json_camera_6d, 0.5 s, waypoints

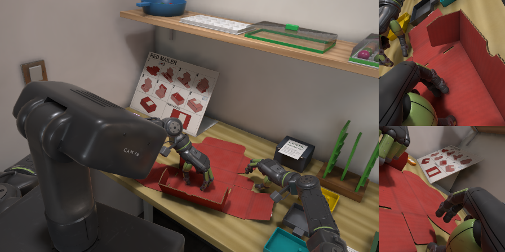R 228 186 1073, -34 45 83, -41 -86 30, 42, tips 16 19 124, 24 76 125, 6 76 125, -10 40 66, -21 39 60. L 22 201 1050, -6 86 50, -95 -20 23, 37, tips 15 -21 124, 24 -72 126, 7 -74 126, -10 -40 66, -21 -39 60. Base. Camera 715, 6 -86 -50
{"right": {"position": [0.228, 0.186, 1.073], "rotation": [-0.847, 0.237, -0.476, -0.411, -0.860, 0.302], "gripper": 0.042, "thumb": [0.016, 0.019, 0.124], "index": [0.024, 0.076, 0.125], "middle": [0.006, 0.076, 0.125], "ring": [-0.010, 0.040, 0.066], "little": [-0.021, 0.039, 0.060]}, "left": {"position": [0.022, 0.201, 1.050], "rotation": [-0.295, 0.463, -0.836, -0.953, -0.199, 0.227], "gripper": 0.037, "thumb": [0.015, -0.021, 0.124], "index": [0.024, -0.072, 0.126], "middle": [0.007, -0.074, 0.126], "ring": [-0.010, -0.040, 0.066], "little": [-0.021, -0.039, 0.060]}, "base": [0.000, 0.000, 0.000]}

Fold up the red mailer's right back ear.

{"right": {"position": [0.214, 0.185, 1.080], "rotation": [-0.842, 0.233, -0.486, -0.411, -0.861, 0.299], "gripper": 0.042, "thumb": [0.015, 0.017, 0.125], "index": [0.024, 0.075, 0.125], "middle": [0.006, 0.076, 0.125], "ring": [-0.010, 0.040, 0.066], "little": [-0.022, 0.039, 0.059]}, "left": {"position": [0.016, 0.217, 1.060], "rotation": [-0.297, 0.461, -0.836, -0.950, -0.234, 0.208], "gripper": 0.041, "thumb": [0.015, -0.022, 0.124], "index": [0.024, -0.078, 0.127], "middle": [0.007, -0.075, 0.127], "ring": [-0.010, -0.040, 0.067], "little": [-0.021, -0.039, 0.060]}, "base": [0.000, 0.000, 0.000]}
